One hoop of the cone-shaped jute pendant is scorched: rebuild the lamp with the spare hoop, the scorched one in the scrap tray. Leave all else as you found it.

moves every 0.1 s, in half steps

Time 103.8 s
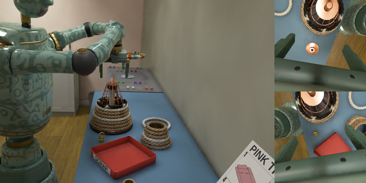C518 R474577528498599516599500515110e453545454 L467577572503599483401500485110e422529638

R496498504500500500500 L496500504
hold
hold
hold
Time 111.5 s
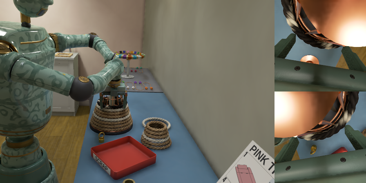C518 R473619533497599514599500515106e449570458 L467618569503599486401501485106e429545636

R495484515 L499484486
R495488515 L499490486
hold
R495496513
hold
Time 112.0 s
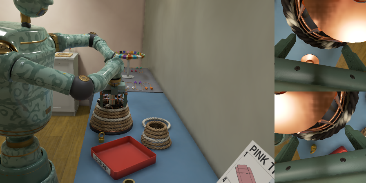C518 R473618533498599514599500515106e450569458 L468617569503599486401501485106e428545636

R495486513 L496486484
R495468515 L497468486494500501500
R495442515506496501500 L497442486494498501500
R497414514506494501500 L494416484494494501500
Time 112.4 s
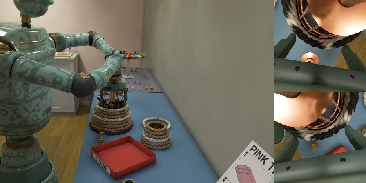C518 R474612533497599514599501516106e451565458 L467611569503599487401501483106e428542636

R497398512506492499500 L494400482494492501500
R499392508506490501500 L494394479492492499500
R502398496506490501500 L497398466492492499500
R506406477506488501500 L501406446494490501500
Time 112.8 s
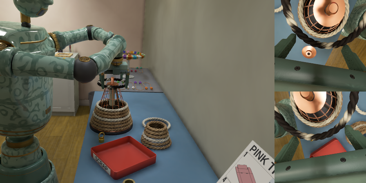C518 R475590531497599514598500522106e453550457 L467589567504599486403501477105e426532636

R511424453506488503500e502462464 L506424423494490501500e537442452
R517448432504488504500 L512448400494490499500
R520472420504488502500 L517470388494490499500
R520486416504490504500 L518486382492492497500
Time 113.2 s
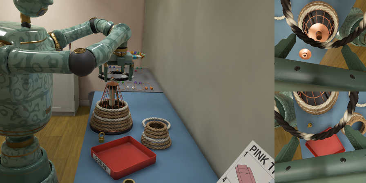C518 R481578515496599514595500530105e453543444 L469578550504599488405500469105e437521622

R520494414504490504500 L518492382492492497500
R520496414504490504500 L516494382492492497500
R520498414504490504500 L518496380492492497500
R520500414504490502500 L518498380494492497500
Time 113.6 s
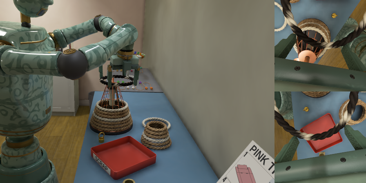C518 R487578493495599514593500537105e449541428 L473577527505599487408500462105e447517602

R520506416502490502500 L518504382494492497500
R518514418502490504500 L517512384492492497500
R519528424504490504500 L517526388492490497500
R517544430504488504500 L516542394493490495500
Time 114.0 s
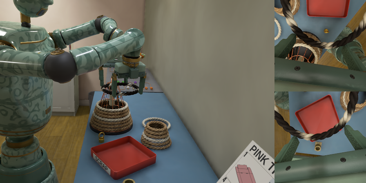C518 R493582471494599513589500545105e444541417 L477581505506599488411500455105e453518580

R516560442504488504500 L513558406493490495500
R512576457504490504500 L510572421493490495500e509540427
R507588473502490504500 L508584437494490497500
R505594487502490504500 L503590453494492497500
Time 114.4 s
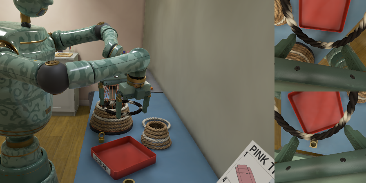C518 R498598458493599512585499553105e441549412 L479598490507599488415500447105e456527564

R502600502504490504500e501562510 L503596466493492495500
R499604512504492504500 L500600478495494494500
R496604517502492504500 L498600482496494496500
R496602519502494504500 L498598484496494496500
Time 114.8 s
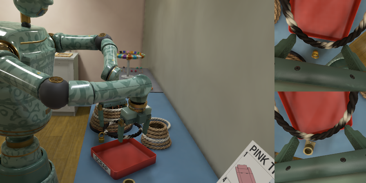C518 R499621456492599511581500559105e441561414 L479621486508599488420500441104e457541558

R494586519504494504500 L499582486495496494500
R494564519 L499560488495498494500
R492538519504498504500 L501532488
L501510488
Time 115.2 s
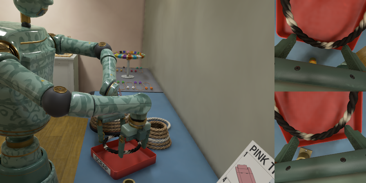C518 R500636456491599511578500562105e441568417 L478635486509599489422500438104e457550556

R492502517 L503498488496502496500
hold
hold
R497514510505504506500 L511508485496506496500
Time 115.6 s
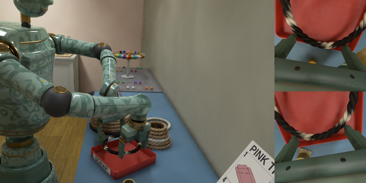C518 R500636456492599511578500563105e441569418 L478636486509599489422500437104e456550555

R500530504505506506500 L518526480e494524480
R501550508504506504500 L514546481496506496500e491536475
R497560512 L509556485
R494550517 L503546488
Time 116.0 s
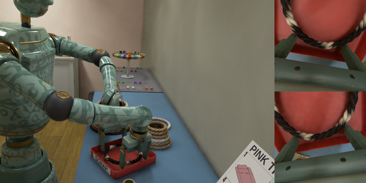C518 R501648454491599512580500561105e441573421 L480647485509599488421500439104e455558552

R492534519 L503530488
R492516517 L503512488
hold
hold
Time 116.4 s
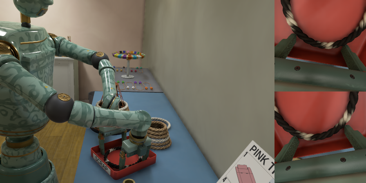C518 R501651454492599511580500561105e441576423 L480650485509599488421500439104e454562551

R497498512 L497496494
R501498508504502504510 L494496501496502498510
R502498504504502504504 L494496503498502498505
R504496498502502502500 L494496505
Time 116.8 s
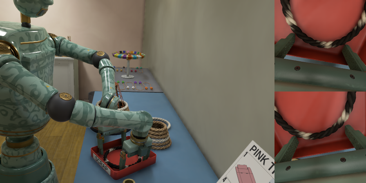C518 R502651454490599513580501560108e442576425 L479650485510599487420500439108e454561552

R505482493 L495484507
R505464493 L495466507
R503440494 L495440509
R501420494 L495420509
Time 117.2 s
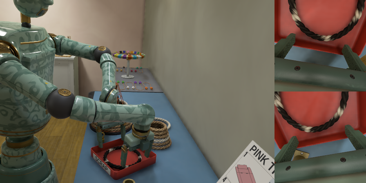C518 R503643453490599513580500560108e442572422 L478643486510599487420500440108e456555555

R501410494 L495410507e508432519
R502414496 L495414507e504432516
R502432496 L494434505
R502456498 L496456502
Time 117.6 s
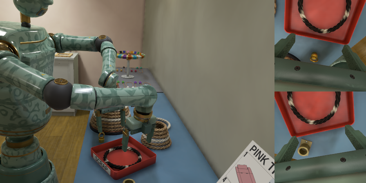C518 R504626452490599513580500560108e443562417 L477625488511599487420500440108e457541559

R500478498 L498478502
hold
L500498500
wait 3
R498498502
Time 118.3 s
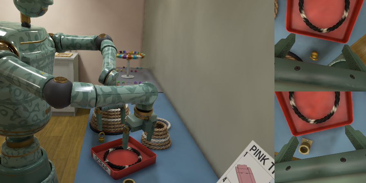C518 R504623452490599513580500560108e443561417 L477622488510599487420500440108e457540560

R498498504
hold
hold
hold
B501501501
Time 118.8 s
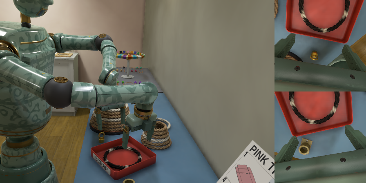C518 R504623452490599513580500560108e443561417 L477622488510599487420500440108e457540560

B504505503
B508510506
B512514508
B516518511
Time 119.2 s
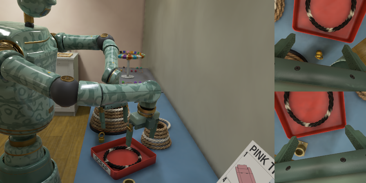C518 R508623458490599513579500561108e448561422 L481622493510599487421500438108e460540565

B518520513
B519522513
B519522513
B518522513
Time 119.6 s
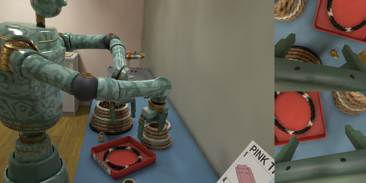C518 R519623474489599513577500564108e460561435 L490622507511599487424500435108e466540578

B517520513
B514516510
B511512508
B507507505
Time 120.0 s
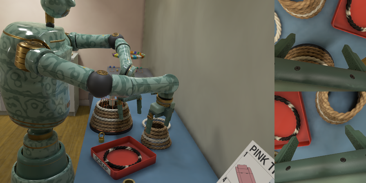C518 R526623485488599512575501567108e469561446 L497622518511599488426500433108e471540589

hold
hold
hold
hold
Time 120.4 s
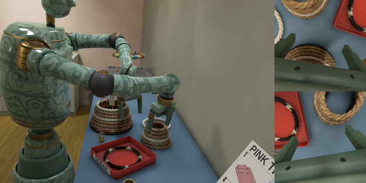C518 R527623487489599512574500567108e470561446 L498622520511599488426500433108e471540590

hold
hold
hold
R499500510500506500500 L506498518500506500500
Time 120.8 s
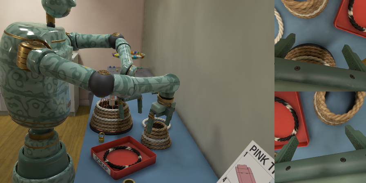C518 R527623487489599512575500567108e470561446 L498622520511599488426500433108e471540590

R502500524502512500500 L516498539500514500500
R504498542502520500500 L528498564498522498500
R504498556502528500500 L538500583498528498500
R502500564502532502500 L543500592498530498500
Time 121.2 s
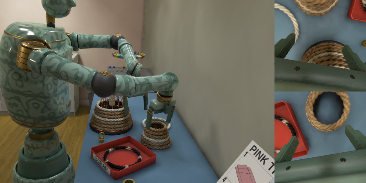C518 R528623497491598516585500552108e472562450 L505622536509598485415500448108e472542603

R503500566502532502500 L545500592498532498500
R501498568502532502500 L547500592498532498500
R501498570502532500500 L547498590498532498500
R501500572502534500500 L549500592498534498500
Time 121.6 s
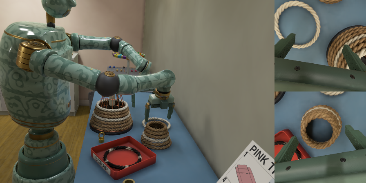C518 R529623513494598518596500529108e473565459 L516622556506598480404500471108e469547619

R499500574504534502500 L551500589498534498500e489518535
R500500576504534500500 L551500589500534500500
R500500578504532500500 L551500585500534500500
R499504572502530500500 L546506576498530498500
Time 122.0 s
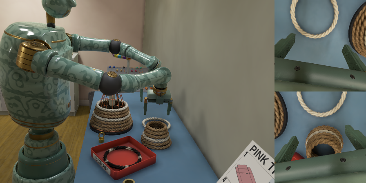C518 R529623530499598522600500504108e475567470 L527622576500598478400499496108e467552624

R498516560502526500500 L538518563498524498500
R500542538502516500500 L526542540500516498500
R500564520502508500500 L514564519502510498500
R501560508 L505562506
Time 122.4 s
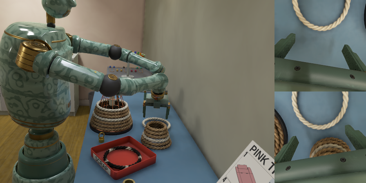C518 R529634538501597522600501493108e473572479 L532633584498597477400499508108e467560620

R500544502 L500546500
R498522500 L500522498
R498506498 L500506498
hold
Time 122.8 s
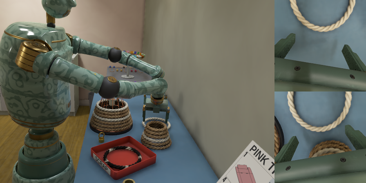C518 R529639538501597523600500493108e472575481 L532638583498597478400500507108e467564618

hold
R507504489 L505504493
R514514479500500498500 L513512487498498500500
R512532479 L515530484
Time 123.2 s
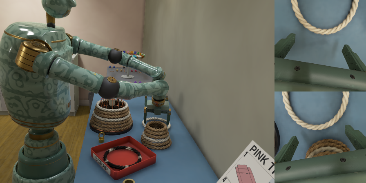C518 R531641535502597523600500493108e472575481 L534640582498597477400500507108e468565614

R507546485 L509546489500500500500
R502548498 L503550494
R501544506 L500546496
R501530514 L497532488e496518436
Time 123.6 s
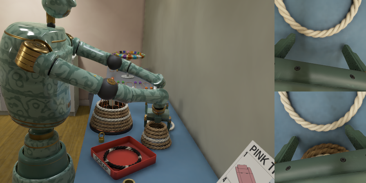C518 R532651534502597523600500493108e470578486 L534650580498597477400500507108e468572601

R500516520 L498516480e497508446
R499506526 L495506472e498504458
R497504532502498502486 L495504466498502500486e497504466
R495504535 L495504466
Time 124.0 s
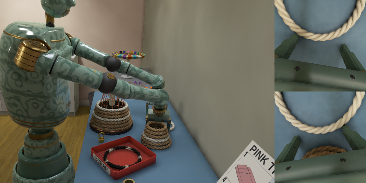C518 R533652535502598520599500489094e469575497 L535651579500598479400501503094e467573592

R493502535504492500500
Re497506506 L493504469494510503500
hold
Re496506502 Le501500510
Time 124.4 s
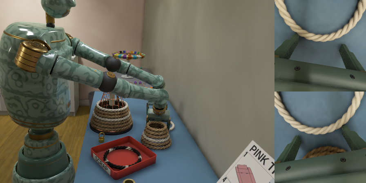C518 R533652535503598518599500488094e469574499 L535651579500598481400500502094e467573590

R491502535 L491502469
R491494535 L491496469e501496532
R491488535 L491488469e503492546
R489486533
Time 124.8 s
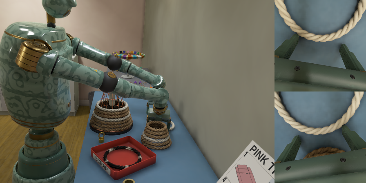C518 R533652536502598518599500488094e469574499 L535651579499598481400500501094e468572598

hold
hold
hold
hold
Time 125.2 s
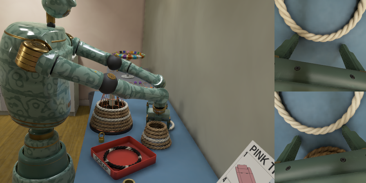C518 R533652536503598518599500487094e469575496 L535650579499598481400500501094e468572598

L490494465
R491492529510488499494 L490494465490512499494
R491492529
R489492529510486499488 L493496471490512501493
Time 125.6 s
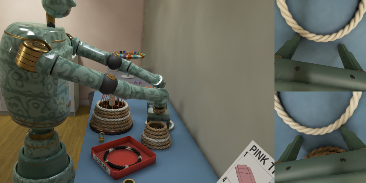C518 R533652536503598518599500487081e469575495 L535650579500598481400500501081e468572600

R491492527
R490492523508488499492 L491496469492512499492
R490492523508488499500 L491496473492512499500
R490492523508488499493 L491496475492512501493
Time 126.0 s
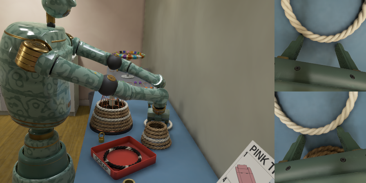C518 R532652535503598519599500489069e470576493 L535650580500598481400500503066e468572600

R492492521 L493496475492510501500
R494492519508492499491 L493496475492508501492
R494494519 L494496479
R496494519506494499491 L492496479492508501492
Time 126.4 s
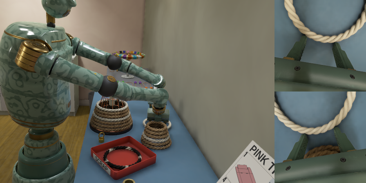C518 R532652535502598519600500491056e470577491 L535650580499598481400500504056e468572599

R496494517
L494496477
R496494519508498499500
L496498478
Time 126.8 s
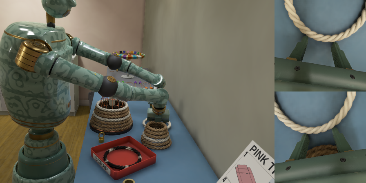C518 R532652535502598520600500492054e470577491 L535650580499598480400500505054e468572600

hold
hold
R496474519506498499496 L494476479494504501496
R496450519 L494454479
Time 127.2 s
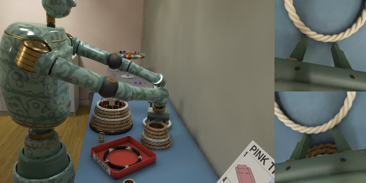C518 R532648535502598520600499492052e470577489 L535647580499598481400500506053e468571601

R496422519 L494424477
R494400519 L494402477
R494388519 L494390477492504501507
R492386519 L492388477e502438536
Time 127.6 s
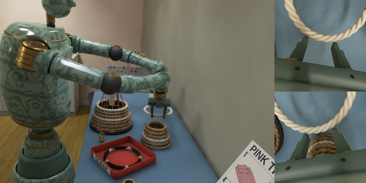C518 R532631535503598520600499492052e474570480 L535630580499598481400500505053e469561614

R488386517506496501500 L486388477492502501500e500436536
R483388516 L480388476e495440535
R473390515506494501500 L469390475492500501500e490442539
R465394513506492499500 L457394476492498501500e484442544
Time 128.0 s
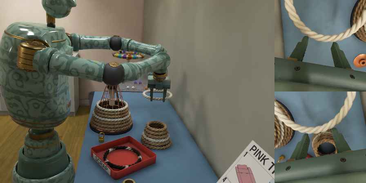C518 R530608534502598520600499493052e477558473 L532606580500598481400500504053e468546622

R455400514506490501500 L445402475492496501500e477444549
R445406511504488502500 L433408474492494501500e471446551
R433420511504484502500 L419420472492492501500e469452551
R425434509506484501500e497484470 L409432471492490501500e465456554
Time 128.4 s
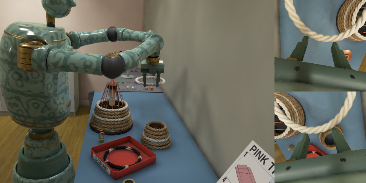C518 R518586533501598520600498501052e477549466 L517586579502598481400501496053e462534634

R419446510506482503500e495494470 L401446472492490501500e461462550
R412460509506480503500 L395458470490488501500e460466546
R408472509506480503500 L391470471490488501500
R406482509504480504500 L387480471492486501500
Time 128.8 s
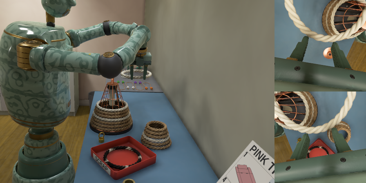C518 R503579532500598520599498510052e475547458 L498578577504598481401501486053e452525645

R406492509504478504500 L387488471492486501500
R408496509506478503500 L391494471492488501500
R410500509506480503500 L395498472492488501500
R417504510506482503500 L403504473492490501500
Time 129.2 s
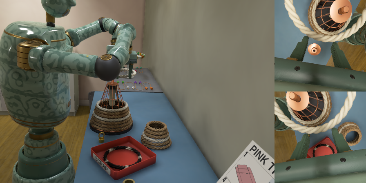C518 R485578531497598519597499522051e474548453 L474577574506598482403501474053e445521651

R437522512506486503500 L429520477490494501500
R461538514506490503500 L458536480492498499500
R479546514506492503500 L480544482492500499500
R489542515 L494542482
